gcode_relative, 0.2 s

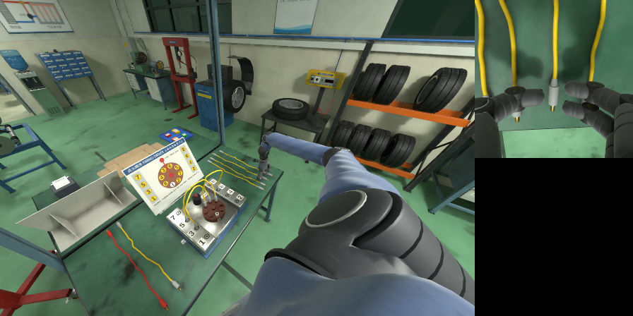R 652 -773 831, 0 -13 -99, 25 -96 12, 25, tips 0 -24 159, 15 23 160, -15 23 160. Base. Head -40 39. Camera 121 -66 1734, 59 -49 -64, -64 -77 0

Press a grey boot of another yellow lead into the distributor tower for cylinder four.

G91 G1 X-0.2 Y-1.5 Z-14.2 A0.0 B0.0 C0.0 S24.8
